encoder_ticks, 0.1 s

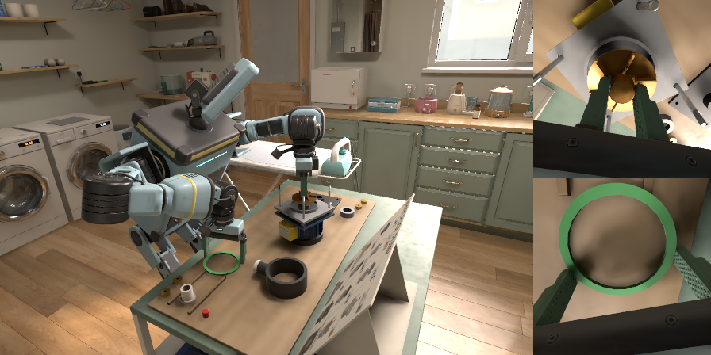R joints 143 49 -119 134 94 -76 -26, 370 -218 26, -2 -7 -100, -96 -28 4, 106. L joints 133 11 -84 79 101 -100 -85, 528 15 179, 0 0 -100, -43 90 0, 26. Torso joints 360. Base. Camera 931 -845 633, -49 78 -39, 86 52 -5
3674,2608,694,3569,3113,1185,1753,106,3562,2176,1089,2952,3194,908,1084,26,360,0,0,2048

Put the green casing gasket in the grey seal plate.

3671,2607,690,3568,3110,1189,1752,98,3541,2171,1115,2950,3170,887,764,12,362,0,0,2048
